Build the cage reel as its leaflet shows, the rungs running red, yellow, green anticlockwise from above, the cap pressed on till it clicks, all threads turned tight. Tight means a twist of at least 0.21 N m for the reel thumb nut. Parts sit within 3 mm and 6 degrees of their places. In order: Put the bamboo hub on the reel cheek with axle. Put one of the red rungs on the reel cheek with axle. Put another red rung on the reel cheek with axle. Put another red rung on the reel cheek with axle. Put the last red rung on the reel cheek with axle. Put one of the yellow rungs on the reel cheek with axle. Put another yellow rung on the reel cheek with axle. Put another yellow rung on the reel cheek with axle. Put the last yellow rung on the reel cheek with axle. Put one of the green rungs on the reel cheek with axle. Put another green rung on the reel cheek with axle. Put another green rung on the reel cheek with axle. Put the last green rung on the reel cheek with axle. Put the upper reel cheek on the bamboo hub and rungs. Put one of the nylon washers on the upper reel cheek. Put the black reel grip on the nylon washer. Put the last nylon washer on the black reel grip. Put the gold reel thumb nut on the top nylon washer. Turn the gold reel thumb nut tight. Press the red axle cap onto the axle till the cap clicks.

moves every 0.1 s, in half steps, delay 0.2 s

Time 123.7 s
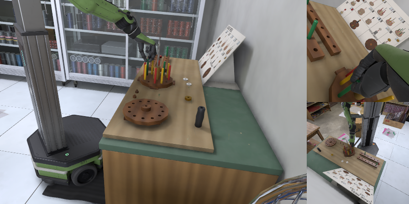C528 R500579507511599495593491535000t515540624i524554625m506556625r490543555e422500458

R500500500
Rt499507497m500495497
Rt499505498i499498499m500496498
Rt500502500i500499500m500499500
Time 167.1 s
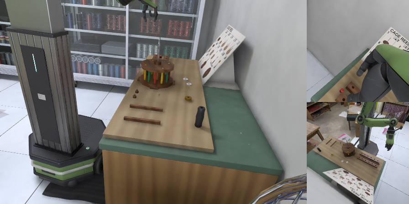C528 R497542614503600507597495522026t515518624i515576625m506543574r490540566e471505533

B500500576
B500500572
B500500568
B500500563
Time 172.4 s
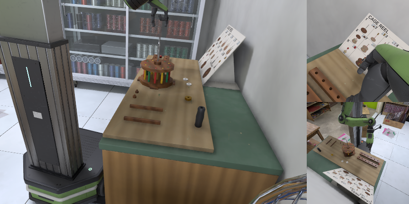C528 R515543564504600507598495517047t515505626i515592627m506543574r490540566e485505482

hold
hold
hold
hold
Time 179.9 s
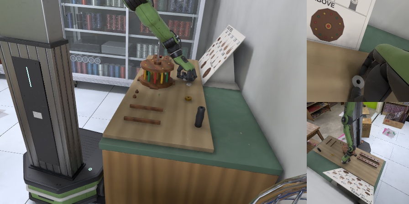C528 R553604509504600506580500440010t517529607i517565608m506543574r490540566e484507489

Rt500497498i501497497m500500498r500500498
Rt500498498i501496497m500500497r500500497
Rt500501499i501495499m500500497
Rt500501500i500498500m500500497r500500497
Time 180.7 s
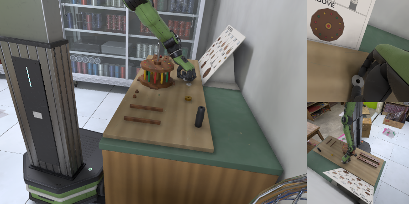C528 R552604509504600506580500440011t517527606i518564607m506543569r490540561e484507490

R500486500497496499500
R500482500497496499500t500502500i500497500
R499478503499494496500i500497499
R497466516499488496500
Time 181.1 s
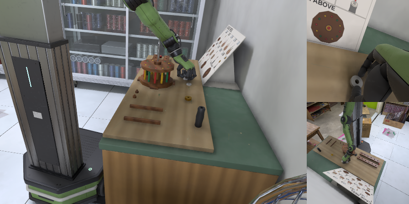C528 R552602509505600505582499442011t517527606i518563608m506544568r490541561e484506486

R492452532499480496500t500502499
R481438547499472496500
R466428554499466496500
R452428557499464498500
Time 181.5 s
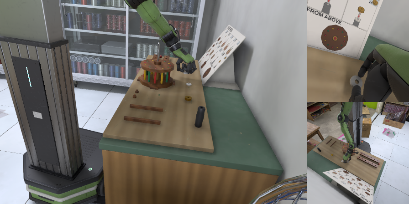C528 R551593514507600505587496451011t517528607i518563608m506544568r490541561e485504480

R444430556499464498500i501496498r500500499
R438434552500466500500t500502499i501495498m500500499
R432440548501466502500m500500498r500501498
R428444547499464503500t500503498r500501498
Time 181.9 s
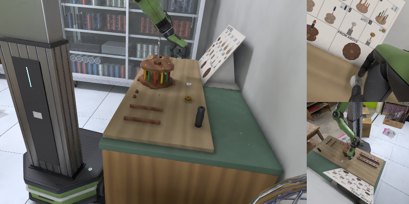C528 R540576527508600506597494478010t517528607i518563608m506544568r490541560e488496467

R423446546499464503500m500500498
R422450545499464504500
R420454543499464504500i501494497r500500499
R421456545499464504500
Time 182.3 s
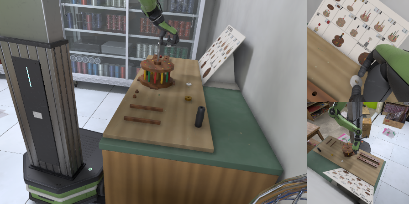C528 R524563537504600507600495505010t517529607i518564609m506544565r490542558e489491462

R421458545499464504500
R421460547501466504500
R422462549501466502500t500501499i501495498
R423464551501464502500t500500499i501496498m500500501r500500501
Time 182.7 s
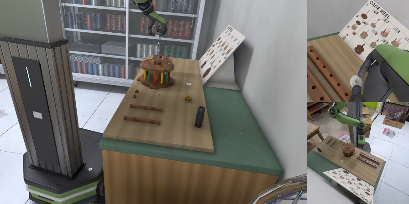C528 R507554547500600507595498531010t517529607i518564609m506544565r490542557e486494462

R421464553500464500500r500500502
R423464557500464500500t500501499m500500502
R425464563500464500500t500502499i500496499r500499502
R429466570502466499500i500498500
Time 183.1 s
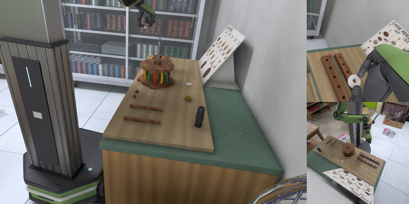C528 R491546558498600507584498555008t517528606i518560607m506544566r490542559e476505467

R437470569502468499500t500503501i500499501m500499507r500498507
R460484544500480500500t500504501i500500501r500499506
Rt500505500m500500506
Rt500501499i500498499m500501502
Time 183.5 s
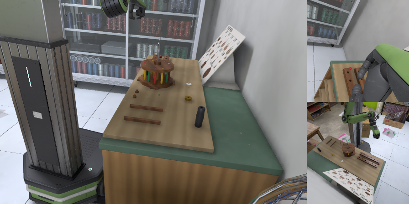C528 R479540571497600507570497571004t517531607i518559608m506543572r490540565e462516480

R501500497t500499500i499503500
R518504490501504497500t500490501i499511500
R539512478502510495500t499489500i498514500
R561522463504512492500t499490500
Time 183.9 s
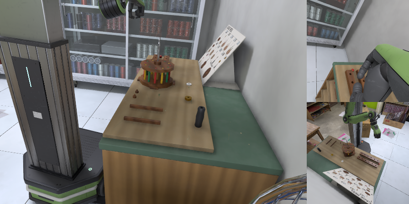C528 R481540570498600507571497571007t517531607i518562608m506544574r490540566e463515479

R576528452506512492500
R581530448508506493500t500498500i500501500
R584530449509500495500
R584528449508494497500
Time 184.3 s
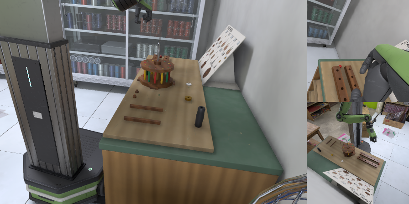C528 R495546561504599511575490565022t516521607i517573608m506544574r490540566e480501465

R584526451503490503500
R581526454500492506500
R576526458496498508500
R561522463496500506500
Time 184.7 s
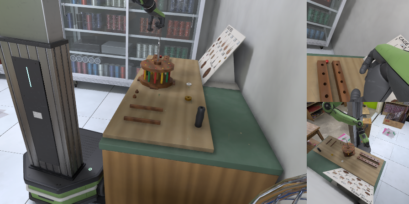C528 R513552550501599514572490569022t517521606i517573608m506544574r490540566e502473461

R545516471495502504500
R526508482
R511502494
hold
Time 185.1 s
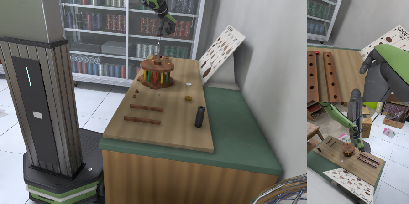C528 R523555544498599511572494569022t517521606i517573608m506544574r490540566e508463464

hold
R471504513503502497500
R440508528507504495500
R416508538505510496500
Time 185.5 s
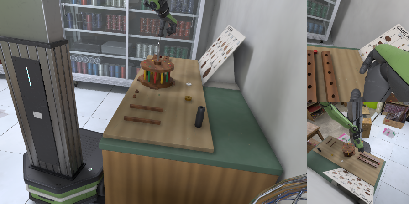C528 R522556545499599511573493568022t517521606i517573608m506544574r490540566e506466462

R406508546500518500500
R404510551494518506500
R404510553491514512500
R405512551489510517500
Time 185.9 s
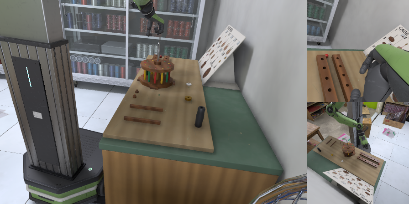C528 R503558554500599512580493560022t517521606i517573608m506544574r490540566e483496461

R404512547488506521500
R402512546489502523500
R402512547490498525500
R404514547490498525500
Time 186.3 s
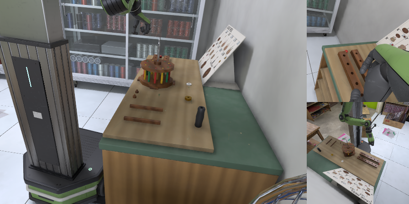C528 R485560563488599505583507556022t517521606i517573608m506544574r490540566e466512471

R406516546489498527500
R408516545489498527500
R412514544490498527500
R430510536491500522500
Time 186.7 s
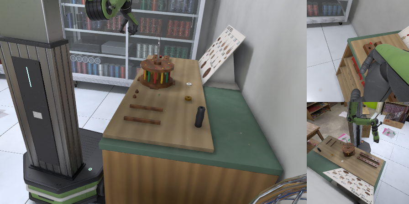C528 R462563574466594496578530555022t517521606i517573608m506544574r490540566e443522491

R449506524493500515500
R473502514496500508500
hold
hold
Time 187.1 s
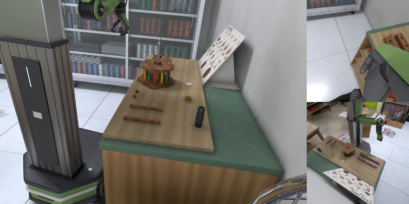C528 R451565580456589491573542554022t517521606i517573608m506544574r490540566e436523499

hold
B499500504
R498500501500500500500 B495500516
B490500532
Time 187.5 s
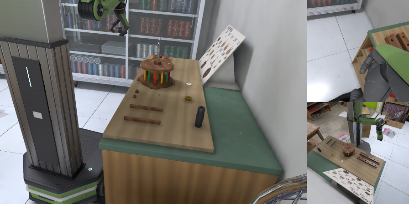C528 R450564580455589491573542554022t517521606i517573608m506544574r490540566e435523500

B485499548
B482499560
B479499567
B478499569
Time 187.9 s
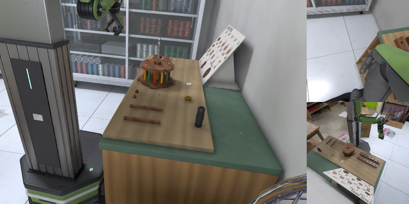C528 R437565582456589485565542563022t517521606i517573608m506544574r490540566e433523500

R500500500 B479499568
B482499561
B485499549
B489499533
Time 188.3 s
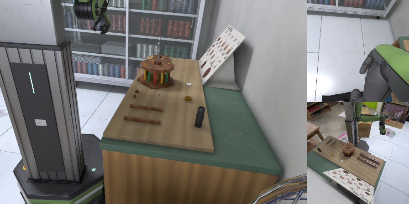C528 R418564580460589477551542575022t517521606i517573608m506544574r490540566e430523500

B495500516
R502500499
hold
hold
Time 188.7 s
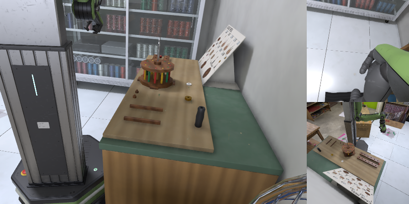C528 R412564579462589475546542578022t517521606i517573608m506544574r490540566e429523499

hold
hold
R519516510504496494500
R538532525509494490500
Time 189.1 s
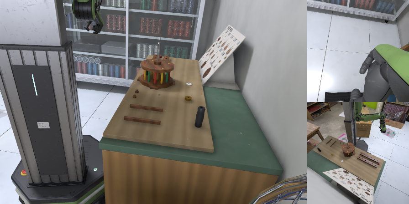C528 R412564579462589475547542578022t517521606i517573608m506544574r490540566e429523499

R553544534512492487500
R558550537514490485500
R562552537514488485500
R562550537514488485500
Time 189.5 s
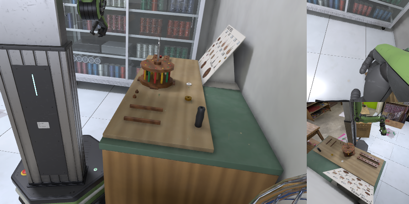C528 R422573586471594480545532583022t517521606i517573608m506544574r490540566e436523501

R564550537516488486500
R564552537516488486500
R565552539514488486500
R565550539514488486500
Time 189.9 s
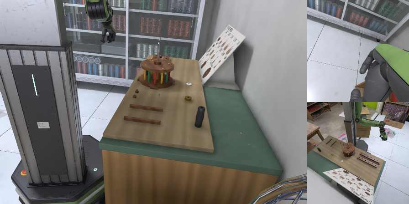C528 R436585594484598488540518590022t517521606i517573608m506544574r490540566e443522505

R562550537517488488500
R559546534515490488500
R548536528512492492500
R536526519510494492500
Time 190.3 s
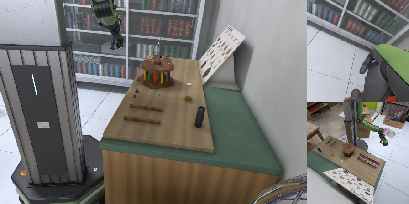C528 R449596602494600497533505594022t517521606i517573608m506544574r490540566e448520511

R520514510
hold
hold
hold
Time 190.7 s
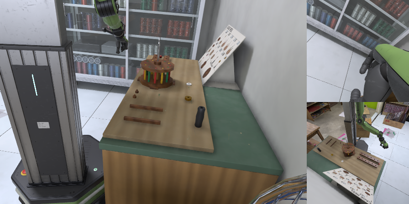C528 R454599605497600501530500595022t517521606i517573608m506544574r490540566e449520514

hold
R500502500
R500510500e500510500
R498516501e500518500
R498524501e500526500
R500530500e500530500
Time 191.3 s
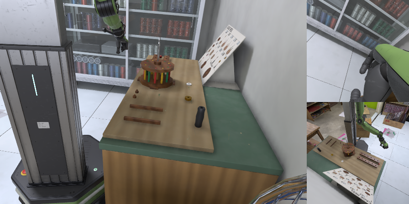C528 R454601605497600501530500595022t517521606i517573608m506544574r490540566e449522514

R500536500e500538500
R500542500e500542500
R500548500e499544503
R498552501e498542505
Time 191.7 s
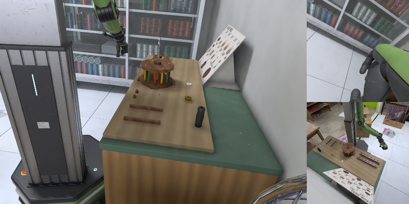C528 R454608605497600501530500595022t517521606i517573608m506544574r490540566e449529515

R498548501e497542503
R500544500e499542503
R500542500e500542500
R500542500e500542500
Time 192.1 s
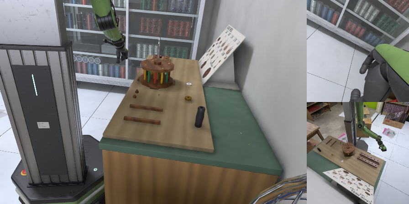C528 R454619605497600501530500595022t517521606i517573608m506544574r490540566e448539515

R500542500e500542500
R500542500e500542500
R500544500e500542500
R500542500e499544498
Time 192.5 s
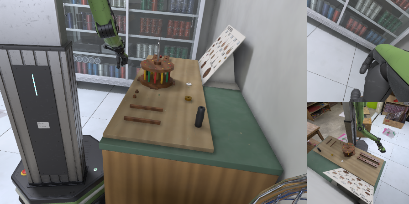C528 R454628605497600501530500595022t517521606i517573608m506544574r490540566e448548515

R500542500e499544498
R499544498e500544500
R499544498e500542500
R498540501e499542498
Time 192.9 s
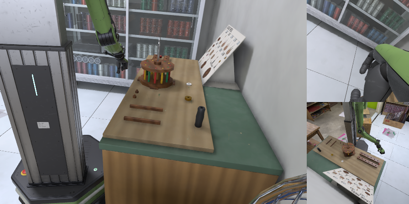C528 R454636605497600501530500595022t517521606i517573608m506544574r490540566e449555515

R498542501e500542500
R500542500e500542500
R500544500e500542500
R500542500e500544500
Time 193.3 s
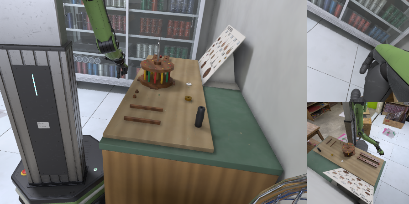C528 R454647605497600501530500595022t517521606i517573608m506544574r490540566e448566515

R500544500e500544500
R500542500e499544498
R500544500e500544500
R500544500e500544500
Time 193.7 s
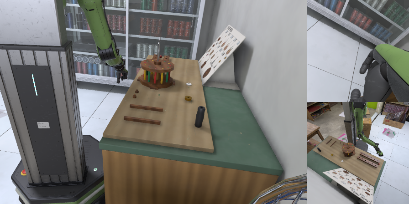C528 R454656605497600501530500595022t517521606i517573608m506544574r490540566e448576515

R500544500e500544500
R498544501e500544500
R499546498e498544501
R500544500e500542500
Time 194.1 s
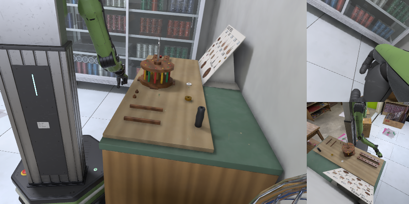C528 R454665605497600501530500595022t517521606i517573608m506544574r490540566e449585515

R500542500e500542500
R500542500e500542500
R500542500e500542500
R500542500e499542498
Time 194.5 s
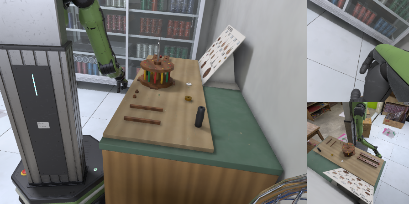C528 R454675605497600501530500595022t517521606i517573608m506544574r490540566e448595515

R498540501e499542498
R500542500e499542498
R499542498e500542500
R500540500e499542498
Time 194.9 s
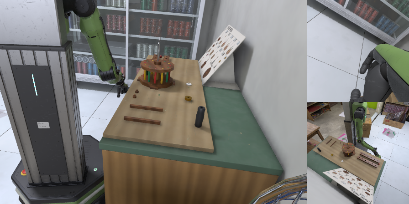C528 R454684605497600501530500595022t517521606i517573608m506544574r490540566e448604515

R500534500e502542495
R500526500e502538495
R500520500e501526496
R500514500e500514500
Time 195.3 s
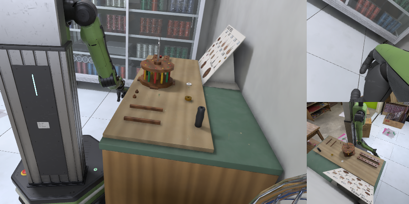C528 R454692605497600501530500595022t517521606i517573608m506544574r490540566e449613514

hold
hold
hold
hold
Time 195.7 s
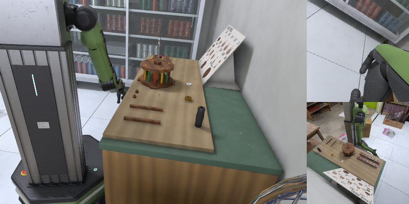C528 R454694605497600501530500595022t517521606i517573608m506544574r490540566e449615514

R498502501
R498506501e500506500
R500514500e500514500
R500522500e502522499
R500528500e500528500
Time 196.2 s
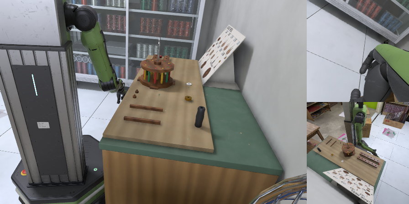C528 R454696605497600501530500595022t517521606i517573608m506544574r490540566e449616514

R500534500e500536500
R500540500e500540500
R500548500e499542503
R500554500e496542506
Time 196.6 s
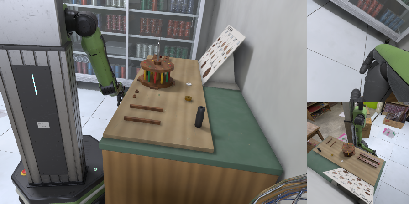C528 R454703605497600501530500595022t517521606i517573608m506544574r490540566e449623515

R500552500e498542505
R500544500e500542500
R500542500e500542500
R499540498e501542497
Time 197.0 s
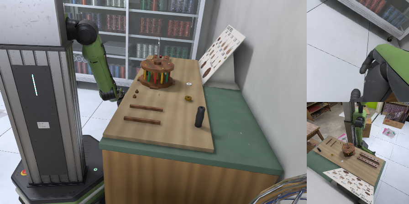C528 R454714605497600501530500595022t517521606i517573608m506544574r490540566e448632515

R500540500e499542498
R500542500e500542500
R500544500e499542503
R500542500e500542500
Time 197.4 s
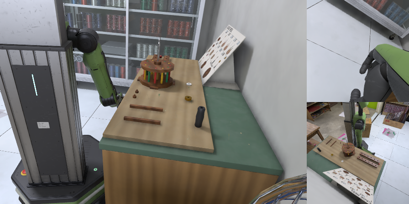C528 R454723605497600501530500595022t517521606i517573608m506544574r490540566e449642515

R498544501e500542500
R500542500e499544498
R500544500e500544500
R500546500e500544500
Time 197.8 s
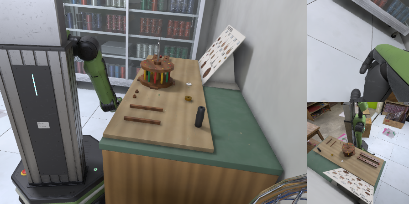C528 R454732605497600501530500595022t517521606i517573608m506544574r490540566e448651515

R498544501e499544498
R500542500e499544498
R499544498e500542500
R499544498e500542500
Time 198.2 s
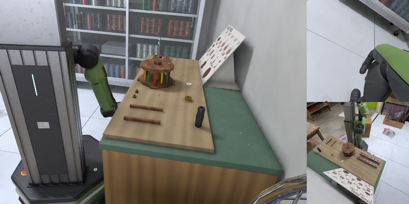C528 R454742605497600501530500595022t517521606i517573608m506544574r490540566e448661515

R500544500e500542500
R500540500e502542499
R500540500e500542500
R500542500e500542500
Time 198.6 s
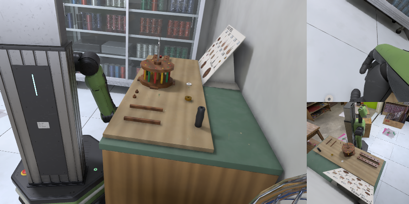C528 R454751605497600501530500595022t517521606i517573608m506544574r490540566e448670515

R500542500e500542500
R500542500e500542500
R500542500e500542500
R500542500e500542500
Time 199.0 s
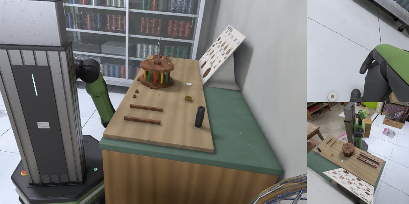C528 R454759605497600501530500595022t517521606i517573608m506544574r490540566e448677515

R500542500e500542500
R500542500e500542500
R500542500e500542500
R500540500e500542500
